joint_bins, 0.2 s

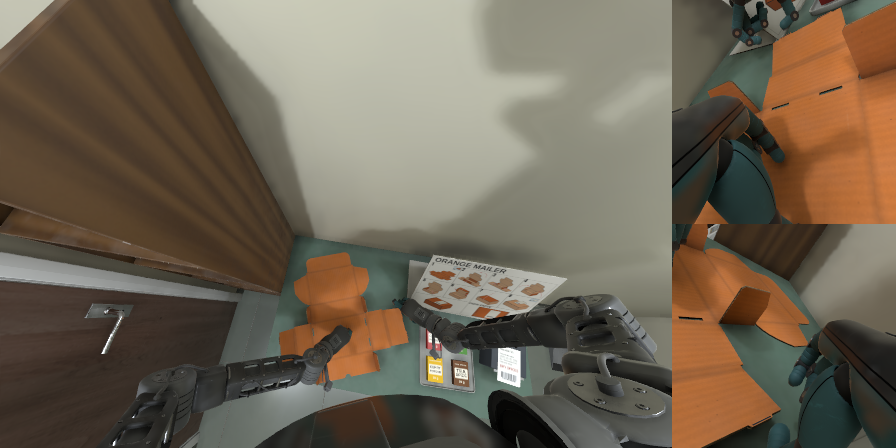R joints 14 55 -108 84 -92 -44 144, 167 -266 850, 19 15 -97, 78 58 24, 24, tips 16 20 106, 16 74 108, 6 43 74, -10 40 66. L joints 17 26 -107 86 -33 -32 68, 118 -7 837, 3 0 -100, -44 90 -1, 45, tips 13 -4 124, 15 -84 126, 6 -44 73, -10 -41 64. Torso joints 672. Base. Head -12 69. Camera 215 -12 1810, 35 -8 -93, -21 -98 0

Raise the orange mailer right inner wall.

125 115 127 107 119 122 142 65 128 128 128 128 128 128 128 128 128 128 128 128 128 128 128 128 128 128 128 136 128 128 128 128 128 128 128 128 128 128 128 128 128 128 128 128 128 128
